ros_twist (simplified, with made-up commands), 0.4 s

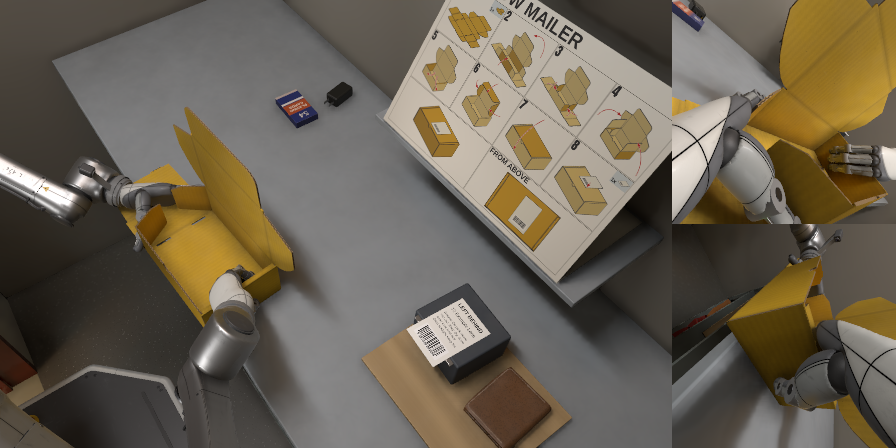R 472 -142 822, 57 7 -82, -8 100 3, 5, tips 20 56 130, 25 77 134, 7 77 135, -11 77 131. L 427 88 822, -7 -99 -15, -100 7 2, 104, tips 6 30 124, 27 -145 109, 7 -144 111, -9 -144 108. Base. Camera 312 -652 1772, 32 49 -81, 82 -57 -2

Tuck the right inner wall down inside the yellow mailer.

right_twist: {linear: {x: 0.007, y: 0.003, z: -0.014}, angular: {x: 0.05, y: -0.23, z: -0.02}}
right_gripper: {position: 0.000}
right_thumb: {thumb_x: 0.009, thumb_y: -0.001, thumb_z: 0.003}
right_index: {index_x: -0.001, index_y: -0.004, index_z: 0.000}
right_middle: {middle_x: 0.000, middle_y: 0.000, middle_z: 0.000}
right_ring: {ring_x: 0.000, ring_y: 0.005, ring_z: 0.002}
left_twist: {linear: {x: -0.001, y: 0.001, z: 0.000}, angular: {x: 0.00, y: 0.00, z: 0.00}}
left_gripper: {position: 0.104}
left_thumb: {thumb_x: 0.000, thumb_y: 0.000, thumb_z: 0.000}
left_index: {index_x: 0.000, index_y: 0.000, index_z: 0.000}
left_middle: {middle_x: 0.000, middle_y: 0.000, middle_z: 0.000}
left_ring: {ring_x: 0.000, ring_y: 0.000, ring_z: 0.000}
cmd_vel: {linear: {x: 0.000, y: 0.000}, angular: {z: 0.000}}
